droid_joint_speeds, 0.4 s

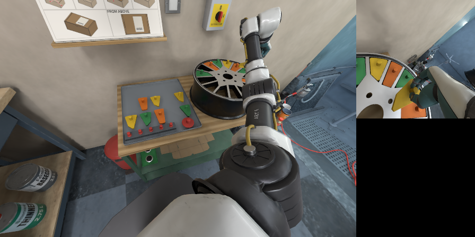R joints 53 67 55 17 -92 43, 338 -812 1052, 0 1 -100, 5 -100 -1, 9, tips 15 34 124, 24 57 125, 6 59 125, -10 40 62, -20 38 55. Torso joints 281. Base. Head -40 49. Camera 92 -57 1371, 44 -42 -80, -63 -77 5

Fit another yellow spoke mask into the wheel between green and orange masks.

[0.17, -0.01, -0.60, -0.19, 0.41, -0.07, 1.00, 0.000, 0.000, 0.000, 0.000, 0.000, 0.000, 0.000, 0.000, 0.000, 0.000, 0.000, 0.000, 0.000, 0.000, 0.000, 0.000, 0.000, 0.000, 0.000, 0.00, 0.00]
